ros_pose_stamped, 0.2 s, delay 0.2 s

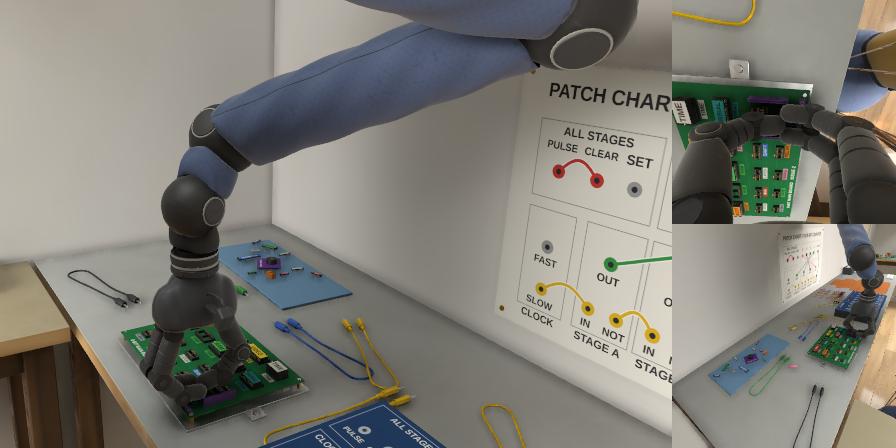R 362 -320 25, 0 0 -100, -73 68 0, 0, tips 0 -10 155, 15 5 156, -15 6 156. Camera -346 -635 507, 94 18 -30, 20 -98 4
pose: {position: {x: 0.3618, y: -0.3201, z: 0.0246}, orientation: {x: -0.398, y: 0.917, z: 0.000, w: 0.002}}
gripper: {position: 0.0000}
thumb: {thumb_x: 0.0000, thumb_y: -0.0100, thumb_z: 0.1547}
index: {index_x: 0.0152, index_y: 0.0052, index_z: 0.1565}
middle: {middle_x: -0.0152, middle_y: 0.0057, middle_z: 0.1564}

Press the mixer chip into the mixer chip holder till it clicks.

pose: {position: {x: 0.3626, y: -0.3212, z: 0.0149}, orientation: {x: -0.396, y: 0.918, z: 0.000, w: -0.002}}
thumb: {thumb_x: 0.0000, thumb_y: -0.0052, thumb_z: 0.1547}
index: {index_x: 0.0152, index_y: 0.0025, index_z: 0.1573}
middle: {middle_x: -0.0152, middle_y: 0.0015, middle_z: 0.1571}
